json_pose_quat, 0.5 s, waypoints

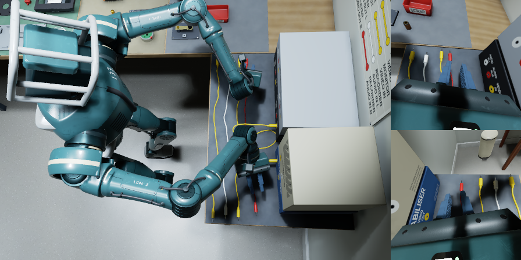R 565 -224 72, 21 -73 -65, -96 -28 0, 23. L 540 243 76, 15 75 -64, 98 -19 1, 23. Base. Camera 482 -385 1239, -11 30 -95, 99 4 -10
{"right": {"position": [0.565, -0.224, 0.072], "rotation": [0.252, 0.726, -0.544, 0.337], "gripper": 0.023}, "left": {"position": [0.540, 0.243, 0.076], "rotation": [0.265, -0.699, -0.578, -0.328], "gripper": 0.023}, "base": [0.000, 0.000, 0.000]}

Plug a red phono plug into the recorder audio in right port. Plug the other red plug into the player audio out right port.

{"right": {"position": [0.564, -0.236, 0.050], "rotation": [0.288, 0.663, -0.619, 0.307]}, "left": {"position": [0.536, 0.262, 0.050], "rotation": [0.302, -0.628, -0.654, -0.294]}}
